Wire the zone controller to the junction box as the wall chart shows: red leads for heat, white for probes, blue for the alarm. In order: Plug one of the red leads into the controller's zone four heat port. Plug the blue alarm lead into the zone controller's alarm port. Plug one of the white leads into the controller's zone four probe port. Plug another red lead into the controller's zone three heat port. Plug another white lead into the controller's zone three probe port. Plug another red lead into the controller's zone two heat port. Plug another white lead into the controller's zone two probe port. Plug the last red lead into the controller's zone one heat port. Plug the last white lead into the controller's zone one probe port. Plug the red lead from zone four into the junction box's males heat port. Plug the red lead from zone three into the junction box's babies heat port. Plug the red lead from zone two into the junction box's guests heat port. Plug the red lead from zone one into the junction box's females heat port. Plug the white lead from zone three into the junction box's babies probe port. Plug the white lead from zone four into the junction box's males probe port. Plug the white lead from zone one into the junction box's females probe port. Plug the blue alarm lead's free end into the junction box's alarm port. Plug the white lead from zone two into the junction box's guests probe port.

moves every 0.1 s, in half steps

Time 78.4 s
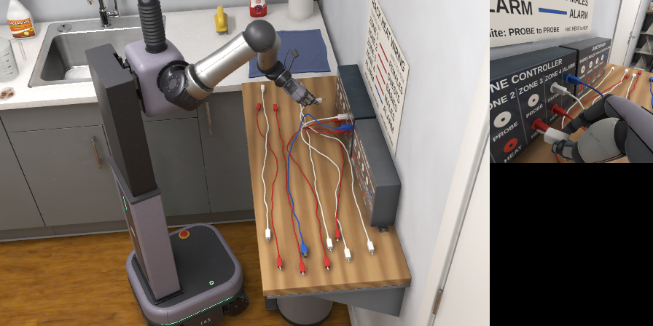C542 R544802653569571515521500402003t513528605i513549606m506538553r492536547e500719621

R566504458500536500500t501512496i502488496
R570506478t502511497i502490497
R550502494r500500501
Ri502488496
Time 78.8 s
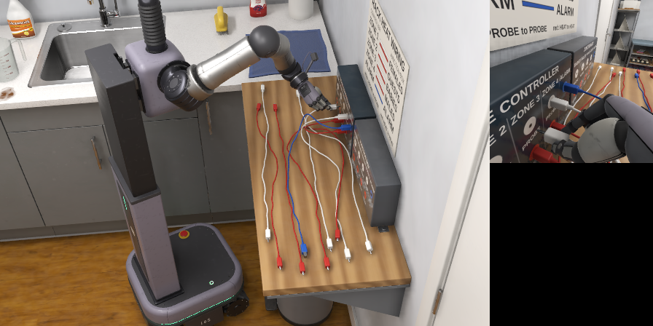C542 R556803647570571504506500400003t513528605i513550606m506538553r492537546e503723620

Rt501511497i502489496
Rm500500501
hold
hold
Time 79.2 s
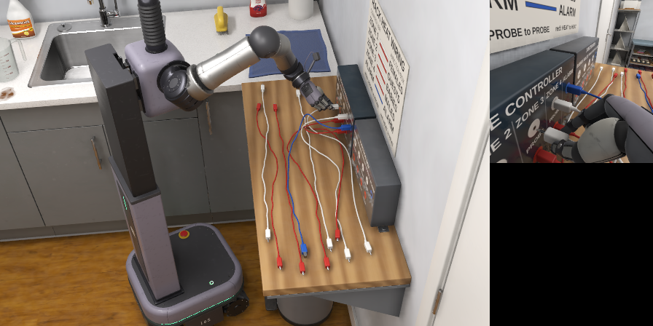C542 R557803647570571504506500400003t514528605i514549606m506538553r492536547e503723620

R500498500500502504500
R502496500499502508500
hold
R502496502
